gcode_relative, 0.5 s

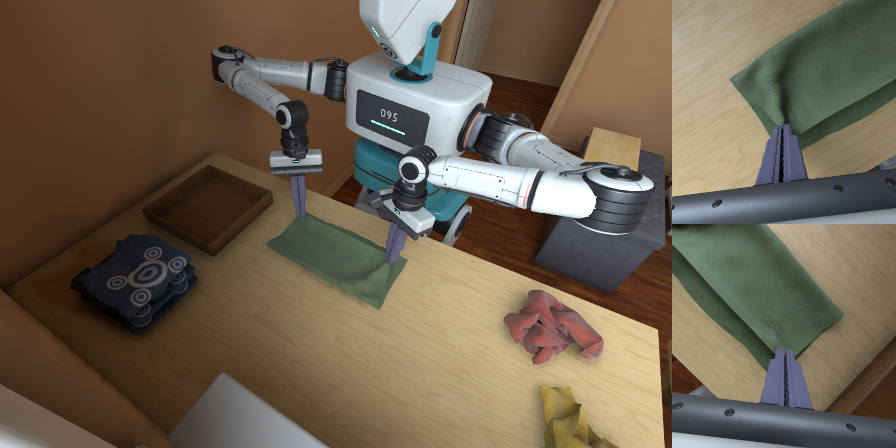R 352 -122 45, 17 18 -97, 72 -70 0, 2. L 326 160 46, 10 -3 -99, -27 -96 0, 2. Base. Camera 815 402 690, -54 -46 -71, -65 76 0

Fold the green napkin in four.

T1 G91 G1 X-19.6 Y-1.5 Z-21.8 A0.0 B0.0 C0.0 S3.7
T2 G91 G1 X-19.5 Y-1.3 Z-21.1 A0.2 B0.3 C0.0 S2.8
